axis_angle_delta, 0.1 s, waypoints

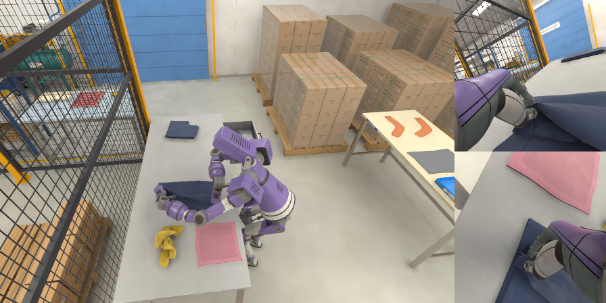R 287 89 838, 23 -52 -82, -8 83 -55, 0, tips 16 45 122, 19 61 125, 4 58 124, -12 54 122. L 699 151 839, 23 -52 -82, -74 45 -50, 0, tips 18 -46 122, 21 -60 125, 4 -56 124, -12 -52 122. Base. Camera -104 1054 2262, 23 -70 -68, -95 -32 1

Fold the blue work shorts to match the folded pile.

right position: 0.1 -0.1 0.9; rotation: -0.71 -0.09 -0.70 0.2; thumb: 0.3 2.3 -1.2; index: 0.1 -1.7 -0.7; middle: 0.0 -0.6 -0.3; ring: 0.0 0.2 0.0
left position: 0.0 0.0 0.3; rotation: 0.82 0.56 -0.10 0.6; thumb: 0.1 -2.3 -1.2; index: -0.2 1.9 -0.8; middle: 0.0 0.7 -0.3; ring: 0.0 -0.1 0.0
base: 0.0 0.0 0.0
